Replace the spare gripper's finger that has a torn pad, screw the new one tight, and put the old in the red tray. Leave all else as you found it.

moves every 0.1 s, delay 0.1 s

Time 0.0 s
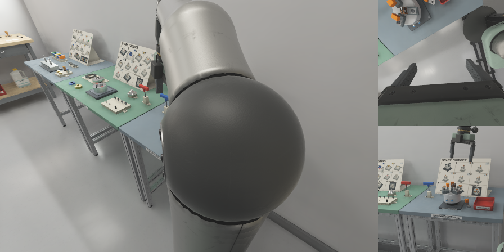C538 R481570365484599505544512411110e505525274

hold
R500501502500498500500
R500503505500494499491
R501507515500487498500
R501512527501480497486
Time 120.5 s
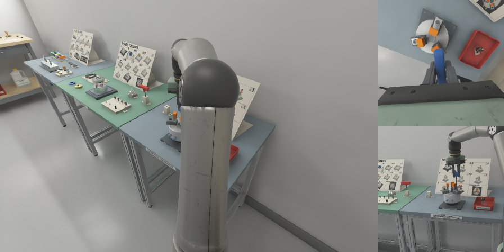C538 R493603406500600500598500482027e506536317

hold
hold
R500500500500500500490
hold
hold
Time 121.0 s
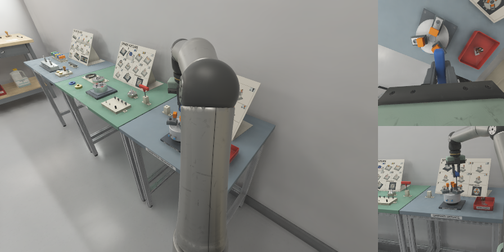C538 R493603406500600500598500482018e506536317

R500500500500500500497
hold
R500500500500500500496
R500500500502500500509
R500500501504500499500
R500500502508500499500
R500500503511500498500
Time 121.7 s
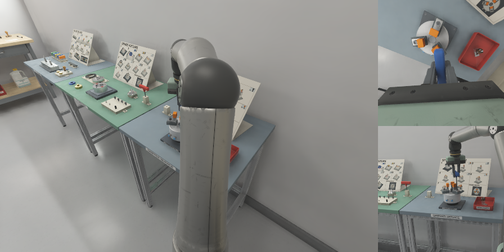C538 R493603407501600507598500482018e506534314

R501500503515500497500
R501499504517500497500
R501499504518500497500
R501499505518500497500
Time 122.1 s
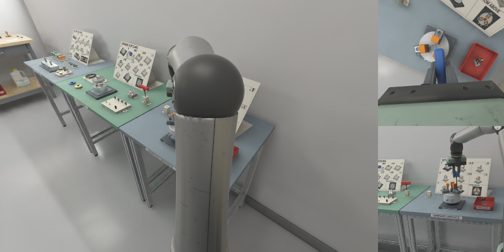C538 R494602409506595531598500482018e504530303

R501499504518500497500
R501498504518500497500
R501498503518500496500
R501498503518500496500
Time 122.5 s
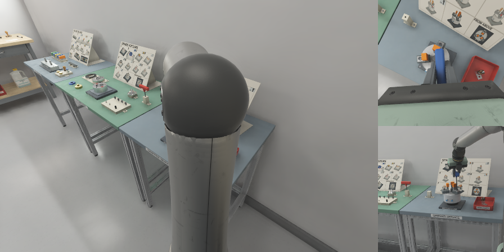C538 R494602410510583555598500482018e502527292

R501498503518500497500
R501497504517500497500
R501497503515500497500
R500498502513500497500
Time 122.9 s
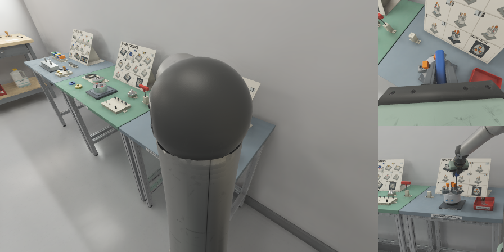C538 R494601411513566574598500482018e501526286

R500499501510500498500
R500499502506500499500
hold
hold
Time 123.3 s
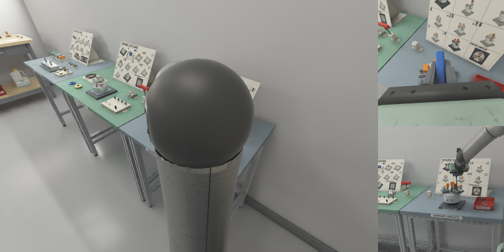C538 R494600412514558580599500483018e500526285

hold
R501500500500500500490
hold
hold
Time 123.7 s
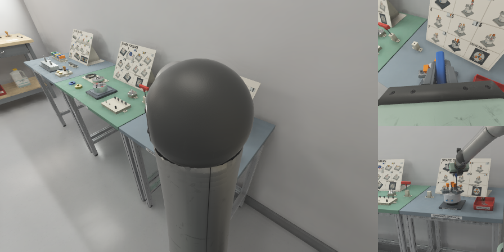C538 R494600412514558580599500483017e500526285

hold
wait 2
R500495501
R500488500
R500477500
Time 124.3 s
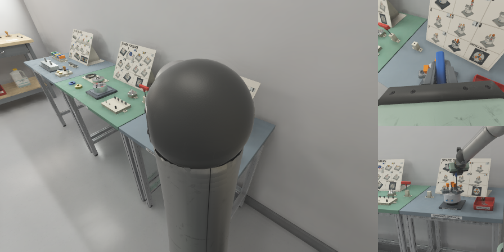C538 R494598412514558580598500483017e500526284

R500470501
R497475507497496500500
R493485513493491501500
R492489516491489501500
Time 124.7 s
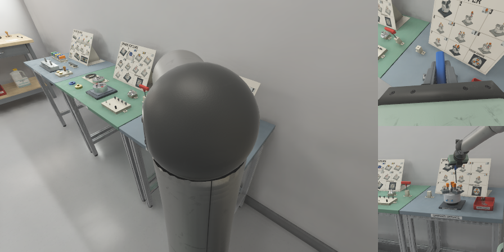C538 R493588415509562578599500489017e501526283

R490489517491488501500
R485496527487485500500
R480504539483482499500
R478510545485481498500e509521568
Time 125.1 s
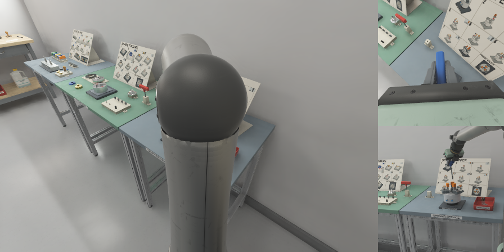C538 R486586427493577564599500511017e502529301

R479511545489482498500
R481512545494483499500
R479514546499484500500
R480515546504484502500
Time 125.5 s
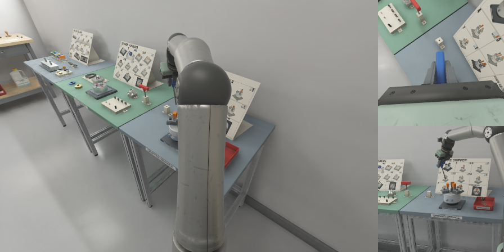C538 R477591447479584551593500537017e505542328

R480516546508484503500
R480517545511484506500
R478519544513484509500
R480523543515483511500
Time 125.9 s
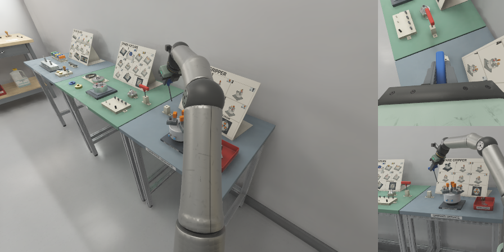C538 R468600467459574554580501560017e508559347

R482525538515483512500
R488527527511486510500
R492528514506490506500
R496521505503495503500
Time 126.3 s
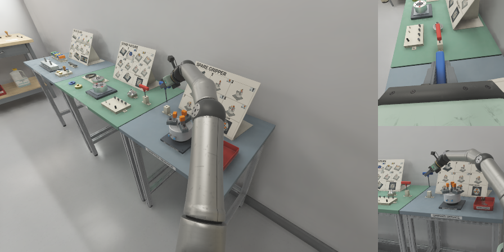C538 R462612479438558553565500576017e513579359

R499513501
R500506500
hold
hold
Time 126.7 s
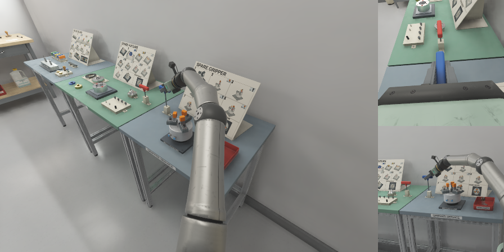C538 R462616480437557553564500577017e514581360

R500500499
hold
hold
R501502501
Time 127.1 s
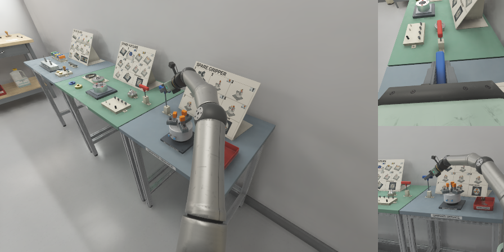C538 R462616480437557553564500577017e515581360

R502504501
R501506501
R500505500
R500503500
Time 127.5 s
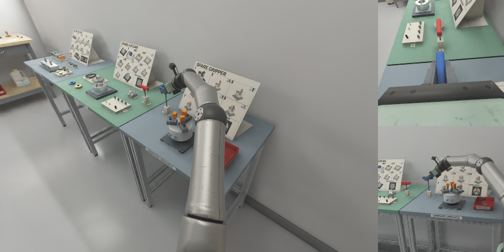C538 R462618480437557553564500577017e515582360

hold
hold
R500505500
R500511499
R501517499
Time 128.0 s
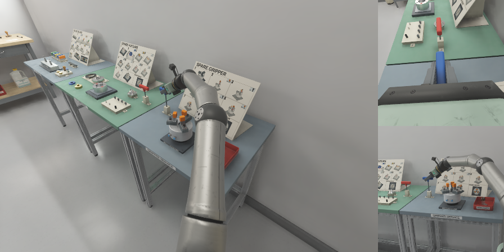C538 R462620480437557553564500577017e516582360

R501520500
R500518500
R500512500500500500519
R500505500
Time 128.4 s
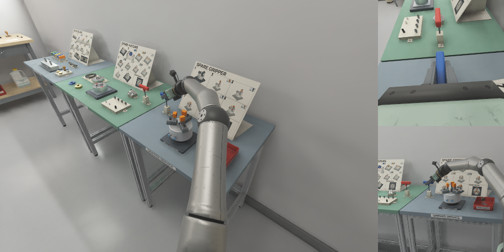C538 R462628480437557553564500577017e518584361

hold
hold
hold
hold
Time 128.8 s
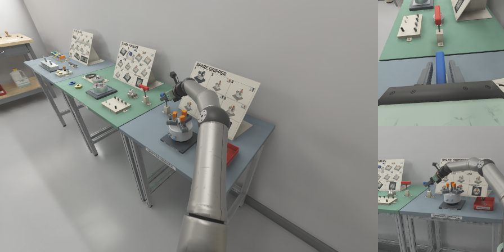C538 R462628480437557553564500577036e517584361

hold
hold
R501496498
R504491497
R508482494
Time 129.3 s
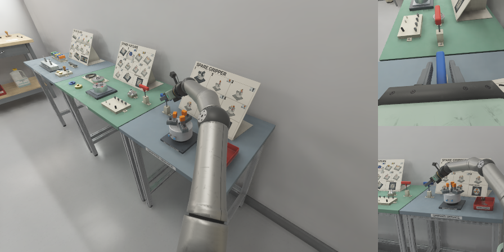C538 R463627479437557553564500577036e518583360

R510475491500500500513
R512467488500502500500
R512461486500506500538
R510458482500509500500
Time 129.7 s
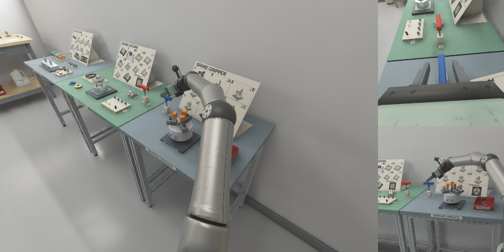C538 R467617476438557554565500576049e521575356

R505458478500510500530
R501460476499512500500
R499463475499513500500
R499468477500511500500
